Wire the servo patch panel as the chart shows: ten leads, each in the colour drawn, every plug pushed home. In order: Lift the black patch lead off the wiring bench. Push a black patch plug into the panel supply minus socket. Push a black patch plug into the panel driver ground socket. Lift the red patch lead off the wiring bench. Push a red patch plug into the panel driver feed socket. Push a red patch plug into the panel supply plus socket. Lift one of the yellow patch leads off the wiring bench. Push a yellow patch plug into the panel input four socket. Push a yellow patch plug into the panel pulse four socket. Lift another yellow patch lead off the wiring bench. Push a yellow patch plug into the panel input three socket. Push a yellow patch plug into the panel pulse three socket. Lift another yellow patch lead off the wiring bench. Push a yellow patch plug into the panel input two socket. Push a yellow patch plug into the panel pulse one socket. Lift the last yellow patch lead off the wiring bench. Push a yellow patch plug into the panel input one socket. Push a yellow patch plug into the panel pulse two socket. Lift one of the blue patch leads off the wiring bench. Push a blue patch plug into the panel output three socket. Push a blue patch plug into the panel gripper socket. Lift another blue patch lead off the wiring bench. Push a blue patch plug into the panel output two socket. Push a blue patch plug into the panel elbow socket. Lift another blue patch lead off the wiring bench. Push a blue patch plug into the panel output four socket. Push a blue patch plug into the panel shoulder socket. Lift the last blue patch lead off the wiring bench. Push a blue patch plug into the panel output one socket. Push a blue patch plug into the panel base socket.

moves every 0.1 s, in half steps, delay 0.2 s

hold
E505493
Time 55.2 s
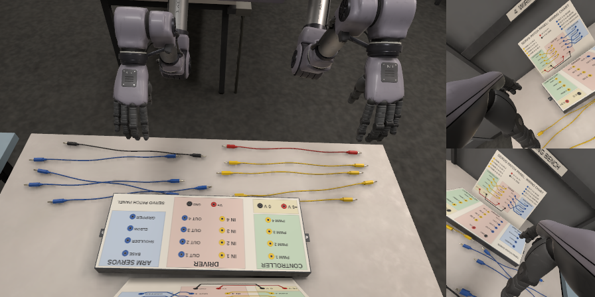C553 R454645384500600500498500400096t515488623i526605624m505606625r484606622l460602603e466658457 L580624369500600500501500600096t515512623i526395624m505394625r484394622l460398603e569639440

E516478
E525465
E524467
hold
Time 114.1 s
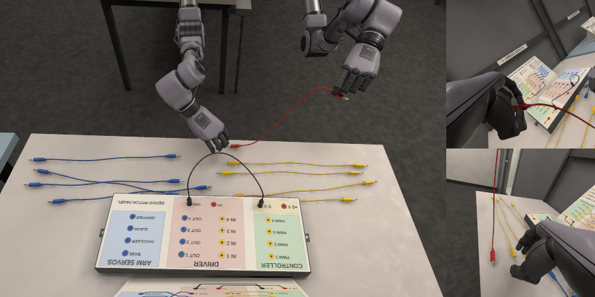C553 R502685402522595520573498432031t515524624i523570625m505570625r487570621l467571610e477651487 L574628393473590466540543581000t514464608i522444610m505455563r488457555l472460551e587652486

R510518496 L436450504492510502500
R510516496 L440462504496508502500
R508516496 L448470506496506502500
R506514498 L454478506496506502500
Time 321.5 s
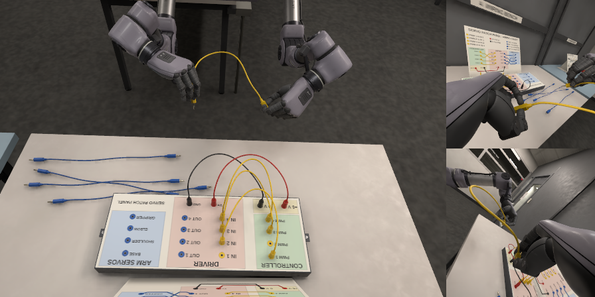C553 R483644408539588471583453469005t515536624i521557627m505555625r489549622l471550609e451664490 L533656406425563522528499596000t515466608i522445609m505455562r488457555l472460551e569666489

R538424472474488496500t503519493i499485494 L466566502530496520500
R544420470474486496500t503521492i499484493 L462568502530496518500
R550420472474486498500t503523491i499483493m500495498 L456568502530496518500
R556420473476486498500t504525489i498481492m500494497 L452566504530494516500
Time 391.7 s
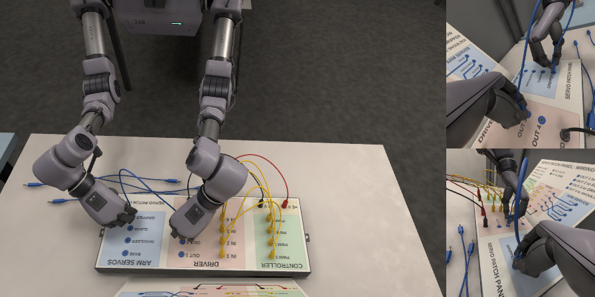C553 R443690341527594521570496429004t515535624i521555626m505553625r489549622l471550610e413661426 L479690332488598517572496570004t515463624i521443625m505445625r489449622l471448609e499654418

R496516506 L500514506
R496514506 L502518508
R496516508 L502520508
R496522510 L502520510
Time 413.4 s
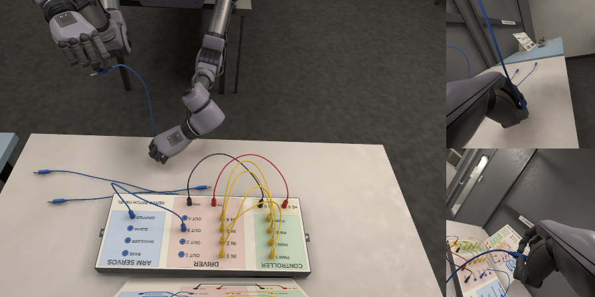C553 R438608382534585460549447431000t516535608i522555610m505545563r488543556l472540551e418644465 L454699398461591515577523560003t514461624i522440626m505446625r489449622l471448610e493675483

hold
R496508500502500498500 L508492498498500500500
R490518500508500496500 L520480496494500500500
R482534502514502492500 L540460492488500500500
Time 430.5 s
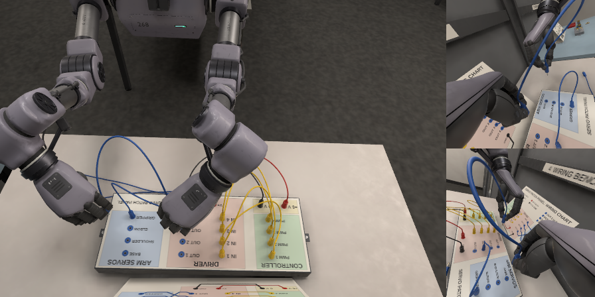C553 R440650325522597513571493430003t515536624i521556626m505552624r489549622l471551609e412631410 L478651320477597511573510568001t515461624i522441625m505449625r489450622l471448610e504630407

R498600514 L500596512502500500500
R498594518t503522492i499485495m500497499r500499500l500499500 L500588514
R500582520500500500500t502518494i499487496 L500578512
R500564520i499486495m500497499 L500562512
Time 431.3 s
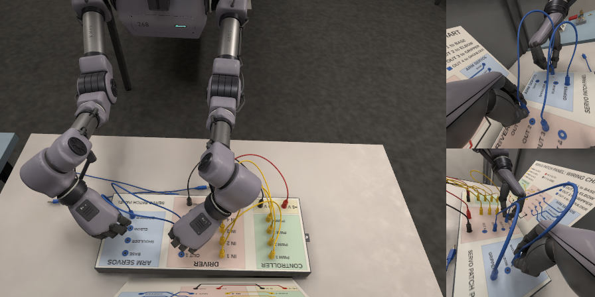C553 R442684331523596517570497428003t514537624i521557627m505552625r489548622l471550610e414653417 L479684323476596514571507570001t515461624i522441625m505448625r489450622l471448610e505647411

hold
hold
hold
hold
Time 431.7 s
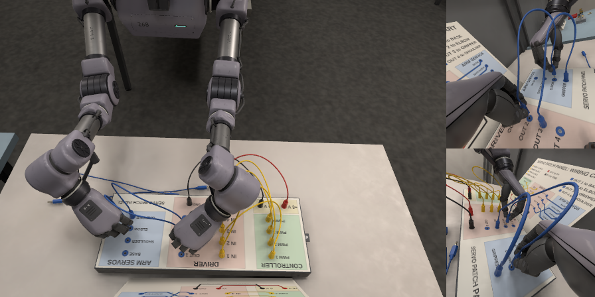C553 R442686332523596517570496428003t514537624i521557627m505552625r489547622l472548610e414656419 L480687324476596514571507570001t515461624i522441625m505448625r489450622l471448610e505649412

hold
hold
L500500502
hold
R500500502 L500500500t504480492
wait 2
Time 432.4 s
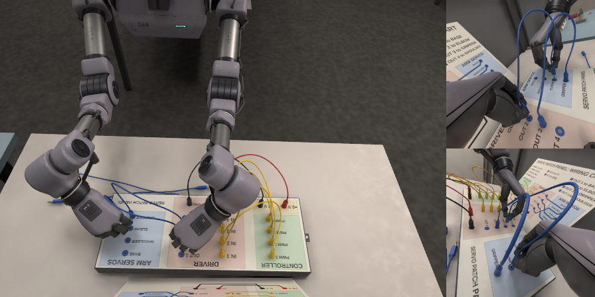C553 R442686332523596517570497428003t514537624i521557627m505552625r489547622l472548610e414655419 L480687324476596514571508570001t515461624i522441625m505448625r489450622l471448610e505649412

R500502502494500496500 L502502500
R500504504488500492500 L502506502498500502500
R498508504490500494500 L502508502
R500508502 L502510502
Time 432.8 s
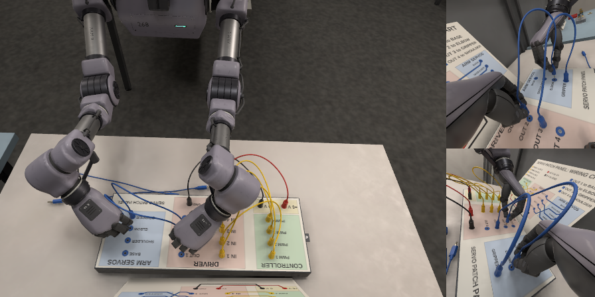C553 R442686333524596516570494429003t514537624i521557627m505552625r489547622l472548610e414657419 L480687324476596514571508570001t515461624i522441625m505448625r489450622l471448610e505649412

R500506498 L500506498
R500506498 L500506498
R500508500 L500506500
R500508502 L500508502
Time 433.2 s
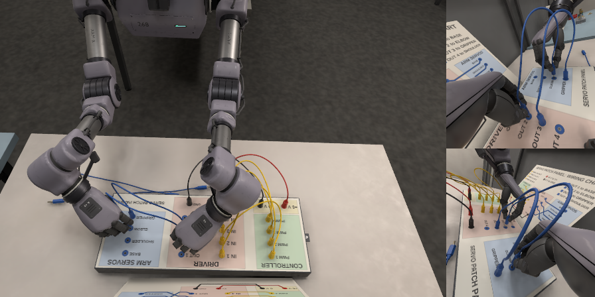C553 R442688333526596511570489429002t514537624i521557627m505552625r489547622l472548610e414661421 L480688324475596513571509570001t515461624i522441625m505448625r489450622l471448610e505651413

R500506500 L500508502
R500506500 L500506500
L500504500
hold
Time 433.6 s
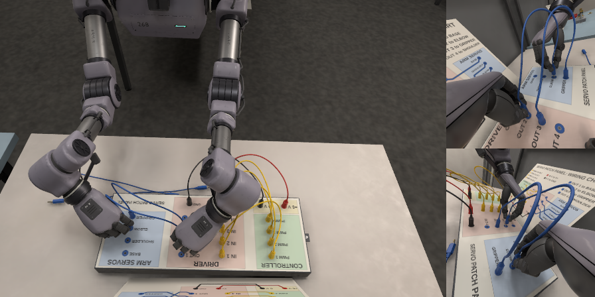C553 R442689333526596511570489429003t514537624i521557627m505552625r489547622l472548610e414661422 L480690324475596513571509570001t515461624i522441625m505448625r489450622l471448610e505651413

hold
R500508504t504521492i499483494m500495498 L500508504t506477490i498522490
R500514506t504523491i499482493m500494497 L500514506t506474488i498524489m500499501
R498516508t504526489i498480492m500493497 L500516508t506473488i498525489m500500501r500501500l500501500
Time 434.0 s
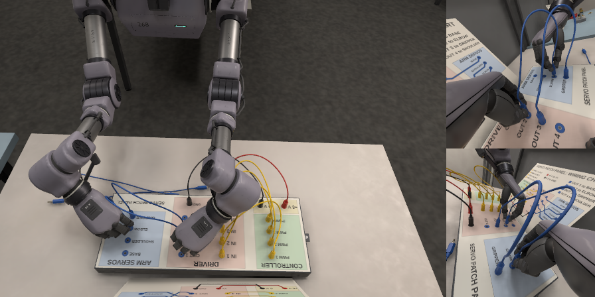C553 R442690333526596511570489429003t514537624i521557627m505552625r489547622l472548610e414661422 L480690324475596513571509570001t515461624i522441625m505448625r489450622l471448610e505651413

R498518508t505529487i498478491m500492496 L502518508i498525488
R498518508t505531485i498477490m500491495 L502518508m500501500
R498520510t506531485i498476490 L500520510i498526488
R498522512 L500522512502500500500
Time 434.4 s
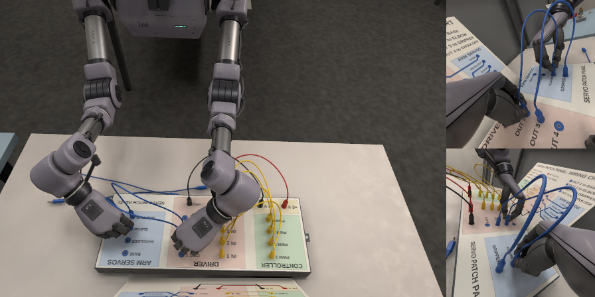C553 R442691333526596511569489429002t513538624i521557627m505553625r489547622l472548610e414663423 L480692324475596513571509570000t515460624i522440626m505449625r489450622l471449610e506653414

R500524510 L500524512
R498526512 L502526512
R498526514 L500526512
L500524512
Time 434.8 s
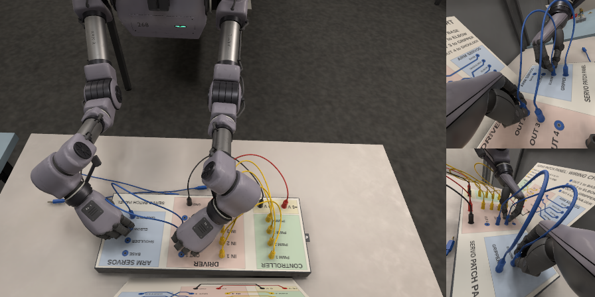C553 R442692333527596510569488429001t512540623i521558627m505554626r489547622l472548610e414663423 L480693324475596512571510570000t515460624i522440626m505449625r489450622l471449610e506654414

hold
hold
R500514510 L500514510
R500512508t505523490i498481493m500492496 L500512508t504481492i498521491
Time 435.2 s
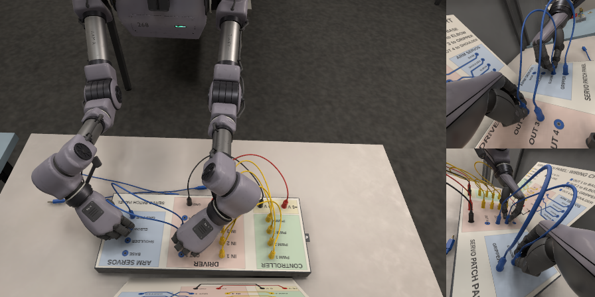C553 R442693333527596510569488429001t512540623i521558627m505554626r489547622l472548610e414664424 L480694324475596512571510570000t515460624i522440626m505449625r489450622l471449610e506654414

Rt502508498i499493498m500497499 L500510508t502493498i499507498
Rt500499500i500501500m500501500 Lt500501500i500499500
Rr500501500l500501500 Lm500499500r500499500l500499500
Rt500499500m500501500r500502500l500502500 Lt500501500r500498500l500498500
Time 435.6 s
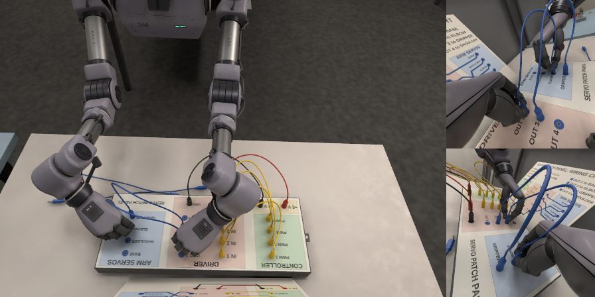C553 R442693333527596510569489429002t512539624i521559628m505554626r489547622l472548610e414663423 L480693324475596513571509570001t515460624i522439626m505449625r489450622l471449610e506653414

Ri500500499m500501500 Lt500501500i500500499m500498500
Rt500497500i500502499m500503500r500504500l499504500 Lt500503500i500499500m500495501r500496500l499496500
Rt501493500i501509500m500508500r499507500l499505500 Lt500507500i500495499m500488501r499493500l499497499
R500504506t502490501i501508498m500510500r499512500l497515501 Lt500508500i501494499m500487500r499491500l498492500
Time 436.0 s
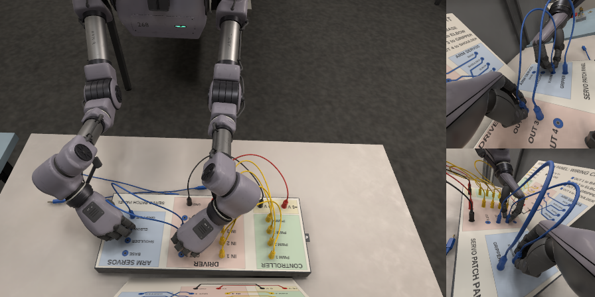C553 R442694333526596511569489429006t512537624i522561627m505556626r489549622l471550609e414664423 L480694324475596513571509570004t515462624i522436626m505449624r489449622l471448610e506653414

Rt502493500i500504498m500510499r499509500l498510500 Li501495499m500486501r499489500l498489500
Rt502498501i500498499m500503500r499508500 Lt500504501m500486502
Rm500499500r500505500l499504499 Li500501500m500488502
R498498500 Li500503500m500497501
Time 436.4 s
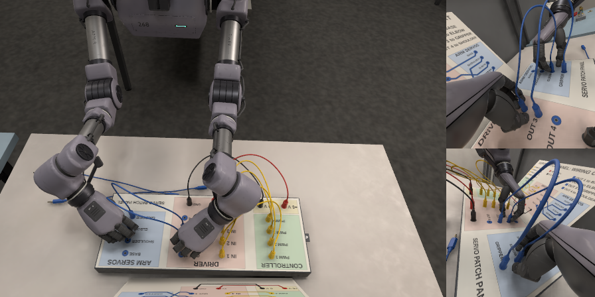C553 R442694334526596511570489429024t514529624i522568625m505567625r488560622l469562610e414664423 L481695325475596513571509570021t515469624i523430625m505437624r488437622l469438609e506653414

R500488500r500502500 L502488500i500504500m500504500l500499500
R500472498t500499500m500501500r500502500l500502500 L504470498t501504499i500499500m500502500r500496500l499496500
R496446494t500495500i500504500m500504500r500505500l499505500 L506444494t501505499i500497500m500499500r500495500l499494500
R492422492t500494500i500505500m500505500r500505500l499505500 L508422494t500505500
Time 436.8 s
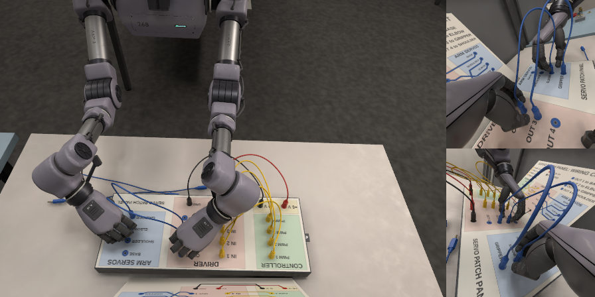C553 R441693334526596511570490429021t515529625i522565626m505565625r488565622l468566609e414664423 L480693325475596513571509570024t515471625i522433625m505432625r488435622l468434609e506653414

R488404494 L510406494
R488400496r500502500 L512402496
R486394500 L514396500
R486396502 L514396502
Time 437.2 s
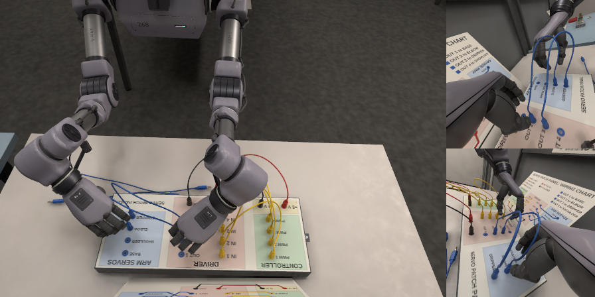C553 R440675333526596511569489429031t515524625i523570626m505570625r487570622l467570609e413658420 L482676324475596513571509570032t515477625i523430625m505430625r487430622l467429609e506649412

R486406504 L514404504
R486414504 L512412504
R490438504 L510438504
R494464504 L506464504
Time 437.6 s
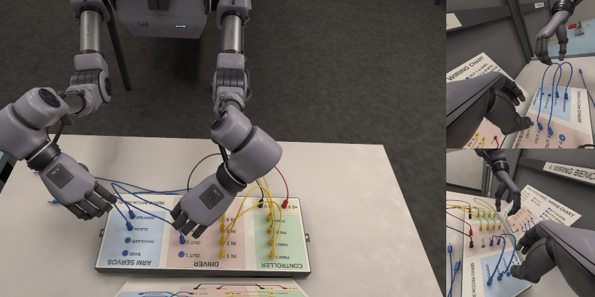C553 R436653334526596511569489429031t515524625i523570626m505570625r487570622l467571609e411649415 L485653324475596513571509570032t515477625i523430625m505430625r487430622l467429609e508639408

R498486504 L502484504
hold
hold
R500500498
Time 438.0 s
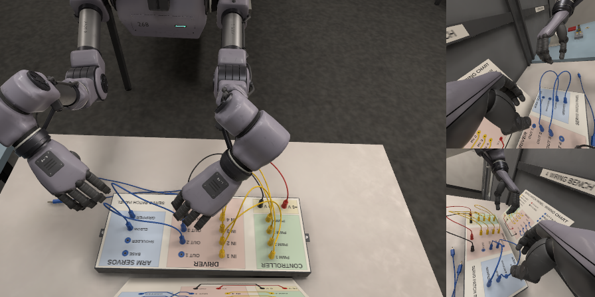C553 R435646334526596511570490429031t515524625i523570626m505570625r487570622l467571609e410644413 L486646325475596513571509570032t515477625i523430625m505430625r487430622l467429609e509634407

hold
hold
Rt500496501i500505501m500496498r500499500
Rt500486502i501516502m500483487r501487493l501494499
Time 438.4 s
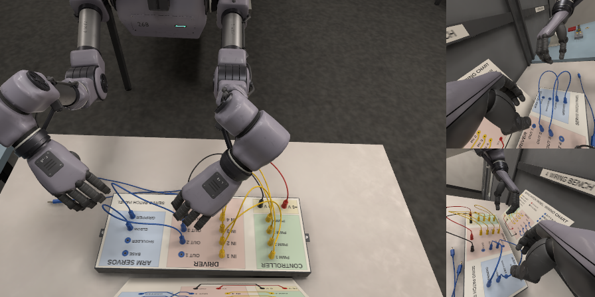C553 R435646334526596511570490429031t515524625i523570626m505570625r487570622l467571609e410644413 L486646325475596513571509570032t515477625i523430625m505430625r487430622l467429609e509634407

Rt500474500i502526500m500474467r502474476l504480490
Rt501471498i503525499m500481462r502471456l506467469
Rt501478497i502519497m500492469r501483458l505474459
Rm500499481r500496471l502489466
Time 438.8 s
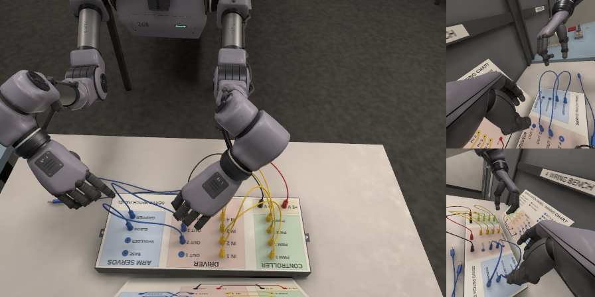C553 R435646334526596511570490429049t514505626i524591627m505547601r489549605l470555603e410644413 L486646325475596513571509570032t515477625i523430625m505430625r487430622l467429609e509634407

Rr500500490
Rr500501495l500500494
Rl500501496
Rr500501498 Lt500503501i500495502m500498501r500501499
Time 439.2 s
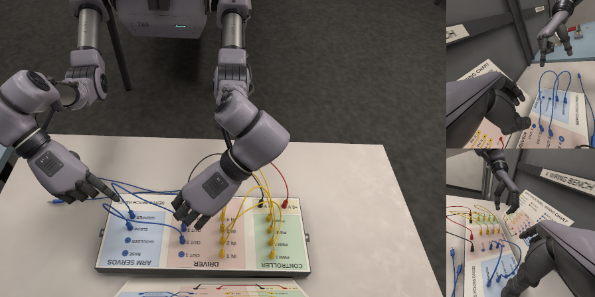C553 R435646334526596511570489429071t515488623i526605625m505544575r489539568l473536563e410644413 L486646325475596513571509570032t515477625i523430625m505430625r487430622l467429609e509634407

Lt500514502i501485503m500489502r501512493l501506499
Lt500526501i503473501m500476502r502526476l504521490
Lt501528498i503473498m500473500r502528456l507534469
Lt500522496i502482496m500476497r501517458l505527458
Lt500511497i501492497r500503471l502510466
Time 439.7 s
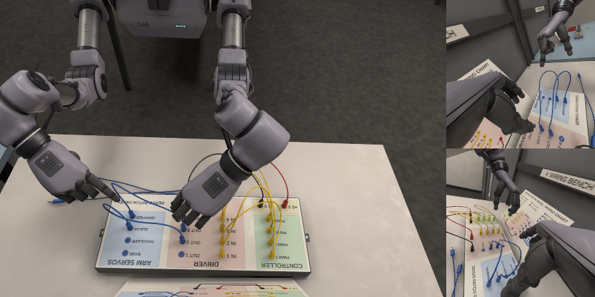C553 R435646334526596511570490429071t515488623i526605625m505544575r489540566l473537560e410644413 L486646325475596513571509570060t515491627i524413628m505418628r488444612l469438607e509634407

Lm500493499r500500490l500500483
Lr500499495l500500494
Ll500499496
B496500500
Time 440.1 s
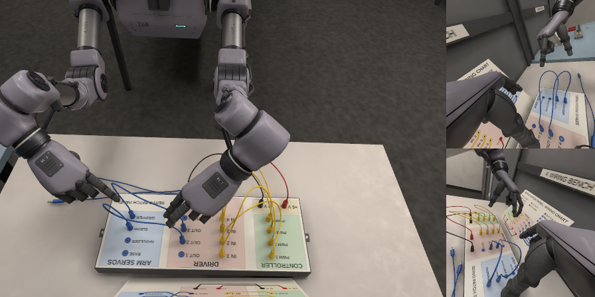C553 R435646334526596511570490429071t515488623i526605625m505544575r489540566l473537560e410644413 L486646325475596513571509570096t515512623i525399626m505394625r489460568l473463564e509634407

B487501500
B474501500
B461501500
B451502500
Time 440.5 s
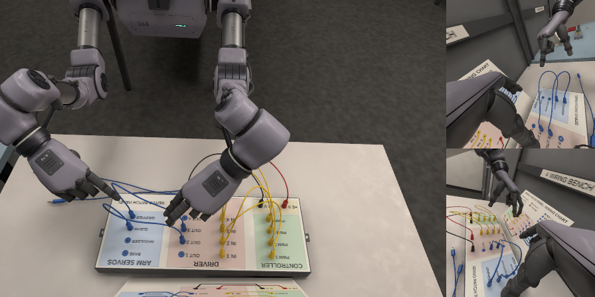C553 R435645336526596511570489429071t515488623i526605625m505544575r489540566l473537560e410644415 L486646327475596513571509570096t515512623i525399626m505393626r489460566l473462560e509634409

B444503500
B440503500
B438502500
B442502500
